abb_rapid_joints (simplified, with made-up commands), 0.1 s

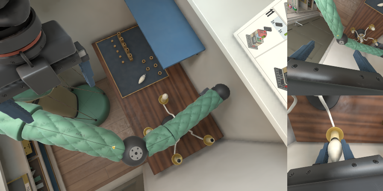R joints 76 27 -83 57 78 -84 -5, 1012 -247 262, -1 -1 -100, -57 82 0, 34. L joints 124 1 -71 91 126 -89 43, 464 -317 933, -6 -28 -96, 83 51 -20, 110. Torso joints 916. Base. Camera 601 -400 1215, 5 24 -97, 99 -11 2
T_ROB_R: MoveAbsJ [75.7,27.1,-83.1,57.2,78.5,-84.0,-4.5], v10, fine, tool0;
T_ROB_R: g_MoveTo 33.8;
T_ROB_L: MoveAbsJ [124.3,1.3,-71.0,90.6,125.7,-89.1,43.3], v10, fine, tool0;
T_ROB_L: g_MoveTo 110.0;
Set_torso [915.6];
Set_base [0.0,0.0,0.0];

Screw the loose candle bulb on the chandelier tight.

T_ROB_R: MoveAbsJ [75.6,27.1,-82.8,57.3,78.1,-84.1,21.6], v20, fine, tool0;
T_ROB_R: g_MoveTo 27.9;
T_ROB_L: MoveAbsJ [124.2,1.3,-71.0,90.7,125.7,-89.1,43.3], v10, fine, tool0;
